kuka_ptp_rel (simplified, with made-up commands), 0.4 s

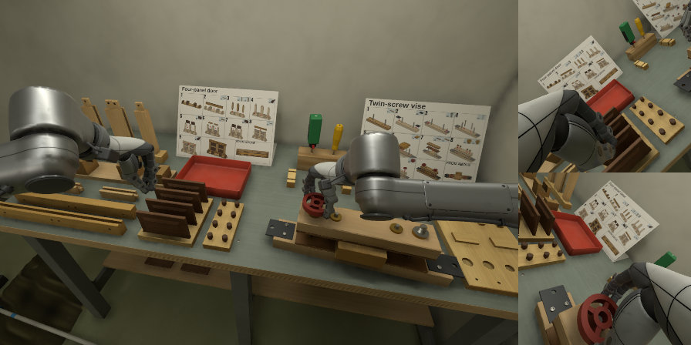R joints 63 64 -68 131 45 -70 70, 595 -160 969, 0 1 -100, 96 29 0, 64, tips 12 11 134, 26 92 136, 7 91 135, -11 44 62. L joints 59 78 -50 135 64 -69 55, 573 240 1053, 0 0 -100, -94 34 0, 0, tips 18 -45 134, 26 -55 135, 6 -53 135, -11 -45 65. Torso joints 704. Base. Head -1 37. Camera 142 -2 1416, 79 -2 -61, -2 -100 0

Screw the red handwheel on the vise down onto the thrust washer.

R: PTP_REL {A1 2.63, A2 -7.33, A3 -0.81, A4 -0.41, A5 -0.79, A6 -22.00, A7 25.09}
R: GRIP(49.0)
R: SET_thumb({thumb_x -0.1, thumb_y 0.2, thumb_z 0.1})
R: SET_middle({middle_x 0.3, middle_y 0.2, middle_z 1.0})
R: SET_ring({ring_x 0.0, ring_y 2.2, ring_z -1.1})
L: PTP_REL {A1 0.45, A2 0.10, A3 0.19, A4 0.04, A5 0.55, A6 -0.28, A7 -0.02}
SET_torso({t1 -3.5})
